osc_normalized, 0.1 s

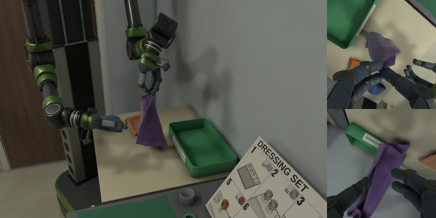R 483 -116 982, 37 84 -40, -84 12 -52, 30, tips 0 -24 146, 12 23 147, -12 23 146. L 518 -3 1112, 0 0 -100, 8 -100 0, 0, tips 0 8 145, 12 -6 146, -12 -5 146. Base. Camera 1216 -578 1564, -63 59 -50, 67 74 2

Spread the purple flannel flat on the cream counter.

[0.024, 0.020, -0.079, 0.130, 0.129, -0.100, 0.52, 0.000, 0.000, 0.000, 0.000, 0.000, 0.000, 0.000, 0.000, 0.000, 0.000, 0.000, 0.000, 0.000, 0.000, 0.000, 1.00, 0.000, 0.000, 0.000, 0.000, 0.000, 0.000, 0.000, 0.000, 0.000, 0.000, 0.000, 0.000]
